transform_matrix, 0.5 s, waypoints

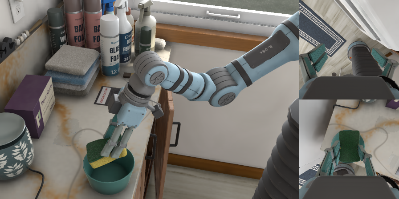R 548 -357 134, 36 -15 -92, -38 -93 0, 50. L 552 212 182, 0 0 -100, 0 -100 0, 120. Camera 811 152 717, -47 -64 -61, -83 56 6
right matrix: 0.851 -0.378 0.364 0.548 -0.347 -0.926 -0.151 -0.357 0.394 0.003 -0.919 0.134; gripper: 0.050
left matrix: 1.000 0.000 0.000 0.552 0.000 -1.000 0.001 0.212 0.000 -0.001 -1.000 0.182; gripper: 0.120

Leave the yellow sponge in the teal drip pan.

right matrix: 0.854 -0.376 0.359 0.547 -0.347 -0.927 -0.146 -0.351 0.387 0.000 -0.922 0.130; gripper: 0.049
left matrix: 1.000 0.000 0.000 0.552 0.000 -1.000 0.000 0.212 0.000 0.000 -1.000 0.183
